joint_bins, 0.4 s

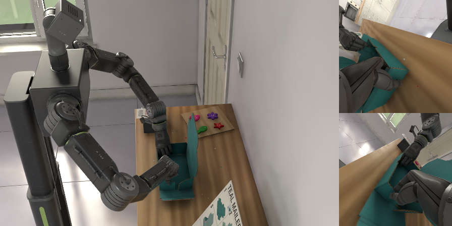R joints 55 49 -91 103 82 -35 -45, 415 -107 49, 10 1 -100, 3 100 1, 0, tips 13 34 103, 14 43 105, 5 38 52, -8 36 47, -18 35 43. L joints 42 45 -80 105 56 -48 -41, 409 108 21, 27 18 -95, 9 97 21, 6, tips 15 -35 104, 19 -53 105, 3 -54 104, -10 -49 101, -23 -51 92. Torso joints 890. Base. Camera 363 -1424 1397, 4 80 -60, 100 -6 -2

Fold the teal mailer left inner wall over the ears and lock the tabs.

128 127 128 127 126 127 129 0 128 128 128 128 128 128 128 128 128 128 128 128 128 128 128 128 128 128 128 129 128 128 0 128 128 128 128 128 128 128 128 128 128 128 128 128 128 128 128 128 128 128
